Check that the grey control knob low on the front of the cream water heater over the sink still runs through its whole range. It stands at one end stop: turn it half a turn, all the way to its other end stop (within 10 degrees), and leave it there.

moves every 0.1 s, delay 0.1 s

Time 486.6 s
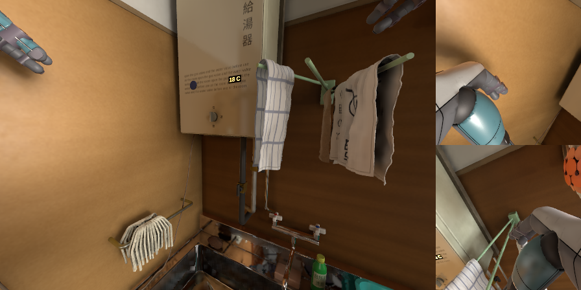C509 R570450328443558558566492574119t521486652i530630654m506630655e659501244 L419473327548565559568515428119t521513652i530370654m506370654e345526234

hold
L502501503498499497500t500497501i500503501m500504500
L506503507495496493500t500496501i500502501m500501500
L512505513491493488500t500488503i500507502m500504500
L517507519487491483500t500499500i500502500
L522509526485490480500t500498500i500503500m500506500
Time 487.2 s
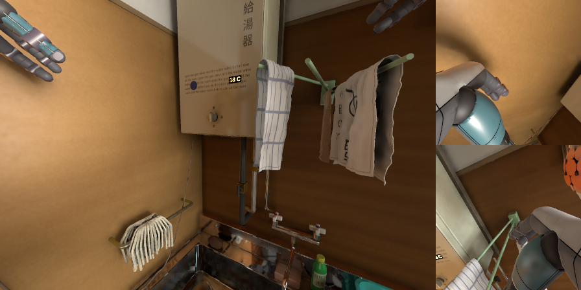C508 R570450328443558558566492574119t521486652i530630654m506630655e660501244 L423474331553564556574498433110t522506654i530377656m506373654e347524239

L526511531484489478500t500498499i500502498m500505500e520482529
L529512534484488476500t500493500i500504498m500507500e520481525
L530511535485487475500t500496500m500505500e522487530
L531512536485487476500t500495500i500505499m500507500
L532512537485488476500t500496500i500504500m500508500
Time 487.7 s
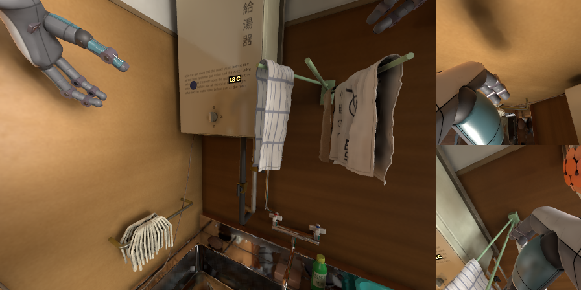C508 R570450328443558558567492574119t521486652i530630654m506630655e659501244 L438480348567553552574448458098t522501653i530384655m506382654e358516255

L532514537484488476500t500493500i500507500m500510500
L531513536484488476500t500491500m500510500
L529511533484487476500t500490500i500507500m500511500
L527511530484487476500t500490500i500505500m500505500
L526510527484488476500t500490500i500507500m500505500
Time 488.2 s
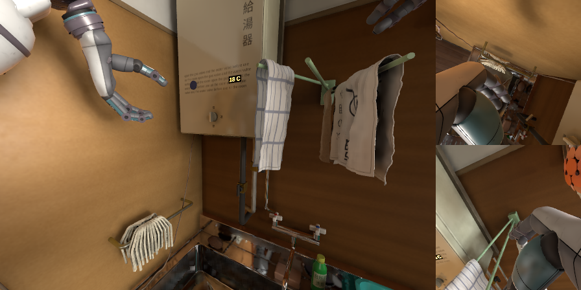C509 R570451328443558558567492574119t521486652i530630654m506630655e659501244 L456486367575537555547412495073t522489654i530394655m506397654e372518274

L524511526483488476500t500491500i500505500m500505500
L523510525483488477500t500491500i500507500m500508500
L521510523483488477500t500498500i500508500m500505500
L519509520483488477500t500497500i500510500m500506500
L517508517483488477500t500497500i500510500m500505500
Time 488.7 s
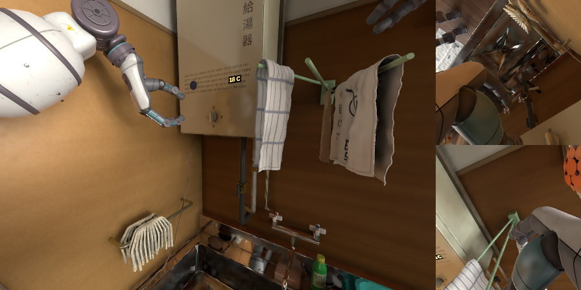C509 R570451328443558558567492574119t521486652i530630654m506630655e659501244 L468491381575522563502405532053t522478654i530405655m506405654e383524286

L516507515483488477500i500505500m500505500
L515508513483488476500t500496500i500503500m500505500
L514508512483489476500t500496500
L512507512483489476500t500498500i500502500m500501500
L511506510483489475500t500492498i500506499m500502499
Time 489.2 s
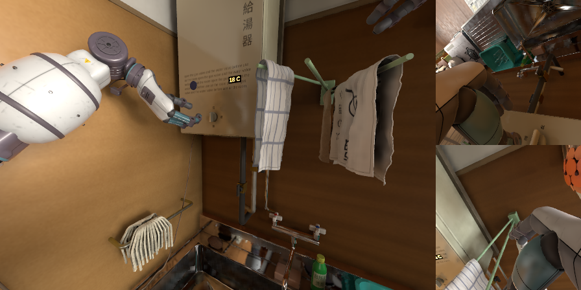C509 R570451328443558558566492574119t521486652i530630654m506630655e659501244 L477495390567514573454430555040t522473654i529413655m506413654e388536293

L511505508484489475500t500498500i500501500m500501500
L509505508485489476500i500499500
L508504507486490477500
L508504507488491478500m500499500
L507503507491493481500
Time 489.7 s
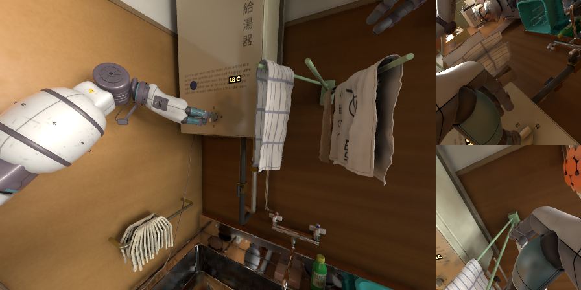C508 R570451328443558558566492574119t521486652i530630654m506630655e659501244 L482497395556510582421477557037t522471654i529414654m506414654e387550294

L506502507493496485500
L505501507496497489500
R500500500 L504501505498498493500
hold
hold
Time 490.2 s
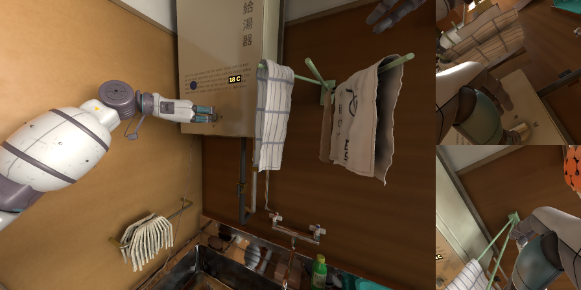C509 R570451328443558558566492574119t521486652i530630654m506630655e659501244 L484498398552508585414500552038t522471654i529414654m506413654e388559294

L500500500
Lt500498500
L503500505i500501500m500502500
L508500513i501500500m499500500
L512499518500501501500t500497500i500503500m500503500
L513499520t500497499i500501500m500501500
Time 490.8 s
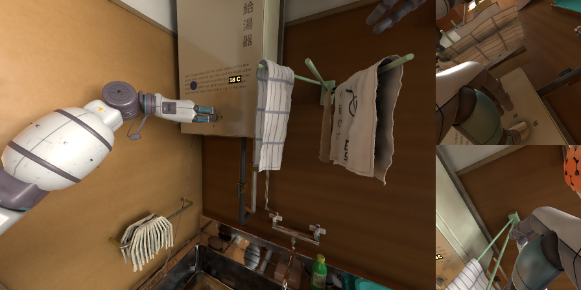C508 R570450328443558558566492574119t521486652i530630654m506630655e660501244 L486498401552507585415500552035t522469654i530414654m506414654e390559296

L512499517t500489498i500506499m500503499
L508500513t500497500i500502500m500502500
L504499508t500498500i500504500m500506500
L502499504t499499501m500508501
L501500502i500504500m500504500
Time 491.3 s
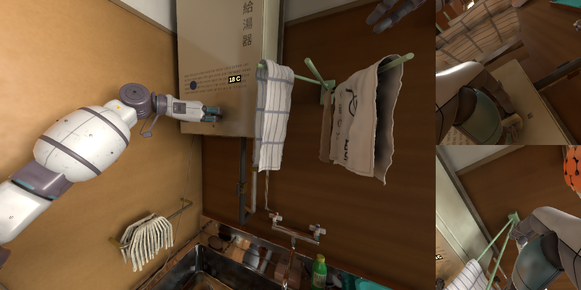C509 R570451328443558558567492574119t521486652i530630654m506630655e659501244 L491497409553508585415499553025t522463653i530418654m506418654e398555301

Lt500497500i500504500m500505500
Lt500496500i500504500m500500499
Lt500495500i500504500
Li500505500m500499500
Lt499494500i500505500
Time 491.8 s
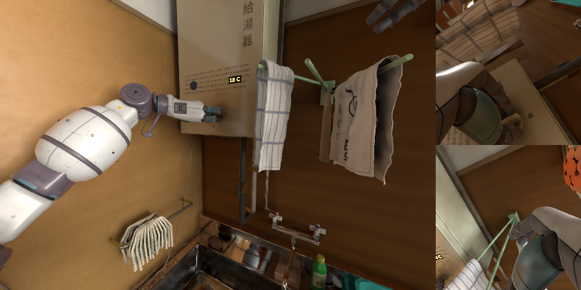C508 R570451328443558558566492574119t521486652i530630654m506630655e660501244 L491497409552508585415499553017t522460654i530423655m506422654e398555301

Lt499494500i500501500
Lt500494500
Lt500491497i500508498m500503499
Lt502481492i500515495m501507497
Lt503472488i499522492m501510496
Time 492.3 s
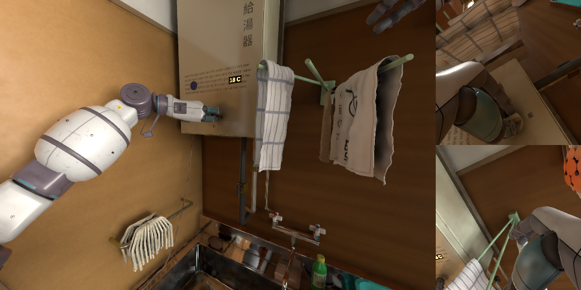C508 R570450328443558558566492574119t521486652i530630654m506630655e660501244 L491497409552508585415499553013t522455654i530424655m506421655e398555301

Lt503471488
L501501503501500501500
L501501503505500507500i499521492
L501501503510501515500
L501501503515502524500
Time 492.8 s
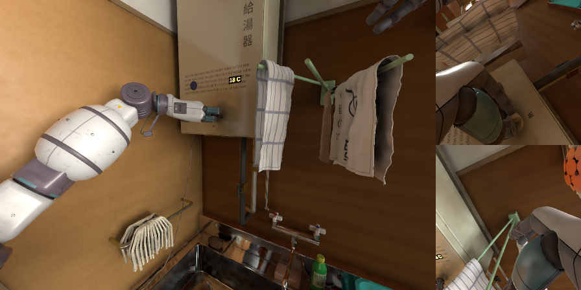C508 R570450328443558558566492574119t521486652i530630654m506630655e660501244 L491497409553507585415494553012t522456654i530425655m506423654e398554301

L501502503518502531500
L501502503521502535500
L501502503522503538500
L501502503522503539500
L501502503522503539500
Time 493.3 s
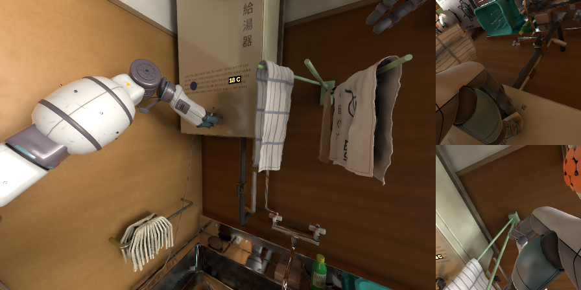C508 R570451328443558558566492574119t521486652i530630654m506630655e660501245 L491497409552506585438434543012t523455653i530424656m506422655e398536300

L500503504522503539500t501474490i499520492
L500503504522503539500t502472488i499522491
L500503504522503540500
L499503504522503540500
L499502505522503539500
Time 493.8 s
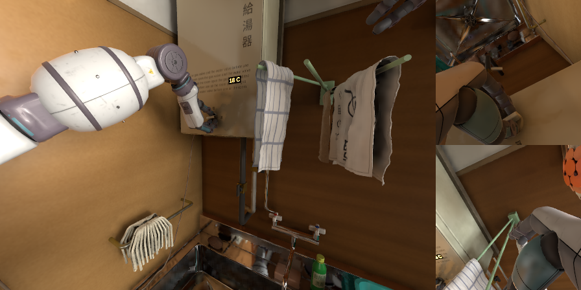C508 R570450328443558558566492574119t521486652i530630654m506630655e659501245 L491497409552506585502400505012t523455653i530424656m506422655e398519295

L499502505522502539500
L498502505522502539500
L498502505522502539500
L498501505522502539500
L499501505522502538500
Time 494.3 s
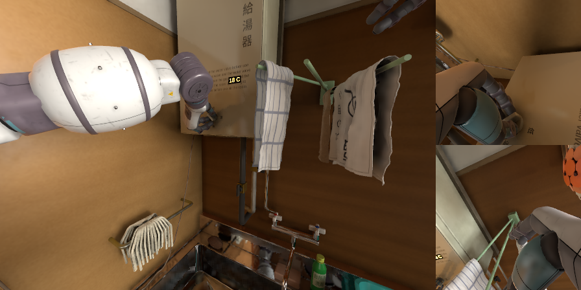C508 R570450328443558558566492574119t521486652i530630654m506630655e659501245 L491497409553506585565433464012t522456653i530424655m506422655e396507289

L499501505521502536500e500484491
L499501504519502533500
L500500504516502528500
L500500504513502522500
L500501504510502516500
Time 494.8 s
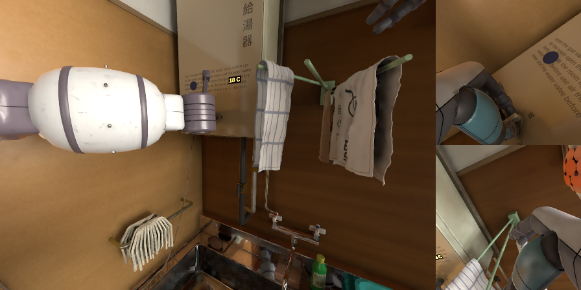C508 R570450328443558558566492574119t521486652i530630654m506630655e659501244 L491497409552507585585499448010t522457653i530425655m506429652e396500285

L500501504506501511500
L501500504503500506500
L501500504
hold
hold
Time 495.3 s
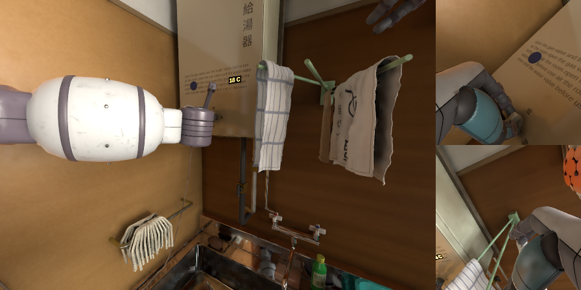C508 R570450328443558558566492574119t521486652i530630654m506630655e660501244 L491497409552508585583519448009t525457654i530425655m506431651e395500284

L500500504t500472489i500519493m500499500
L500500503t498492498i500501500m499487504
L499500502t497529503i500471504m499457506
L498500501t497553499i500455501m500451504
L497502498t498556497i500455499m500456499
L497502494t500536494i500471495e495498495
L493500489t500512497e491498492
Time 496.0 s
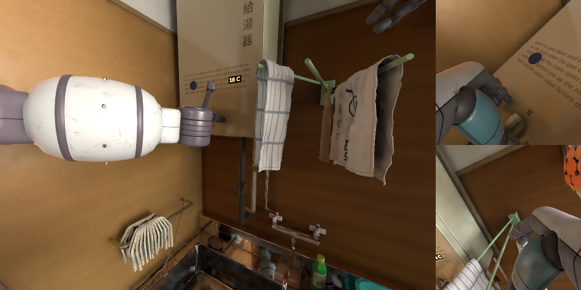C509 R570451328443558558566492574119t521486652i530630654m506630655e659501244 L490498408552508585583519448100t521502655i530384657m506380657e394500283

L489499483m500497499e486496487
L485499477
L483499473
L482500472t500499500
L483500474
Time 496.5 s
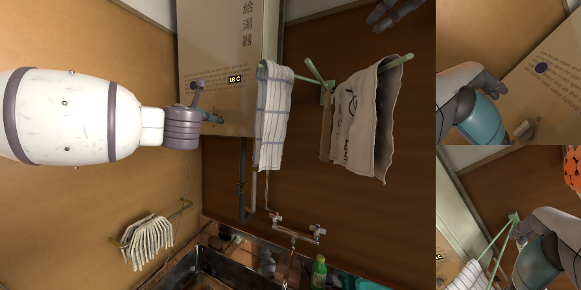C508 R570451328443558558566492574119t521486652i530630654m506630655e659501244 L484497398552507585583520448119t522515652i530371654m506370654e386498276

L487501480e483498482
L491501486e488497486
L496500492
hold
L500501501
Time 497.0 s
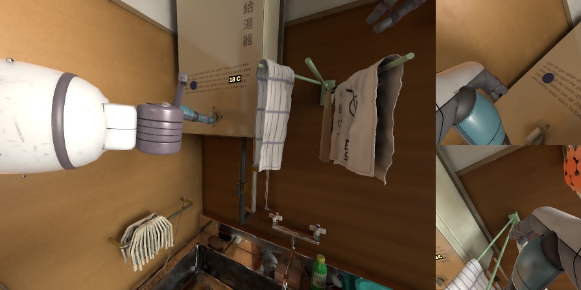C508 R570450328443558558566492574119t521486652i530630654m506630655e660501244 L478497388552507585583520448119t522514652i530371654m506370654e378498268

hold
hold
hold
hold
hold
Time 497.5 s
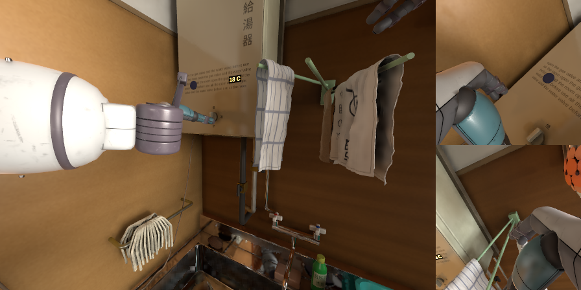C509 R570450328443558558566492574119t521486652i530630654m506630655e659501244 L478497388552508585583519448119t522514652i530371654m506370654e378498268

hold
hold
hold
hold
hold
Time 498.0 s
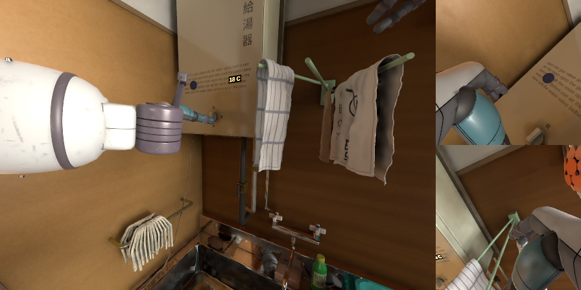C509 R570450328443558558566492574119t521486652i530630654m506630655e659501244 L478497388552508585583519448119t522514652i530371654m506370654e378498268

hold
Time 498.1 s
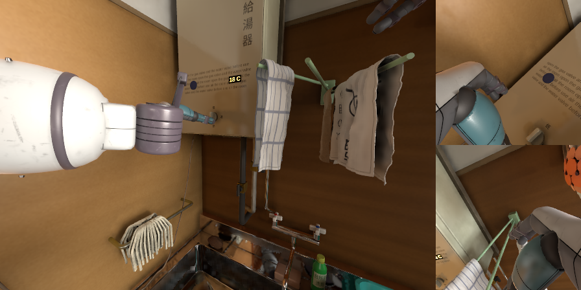C509 R570450328443558558566492574119t521486652i530630654m506630655e659501244 L478497388552508585583520448119t522514652i530371654m506370654e378498268

hold
hold
hold
hold
hold
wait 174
done
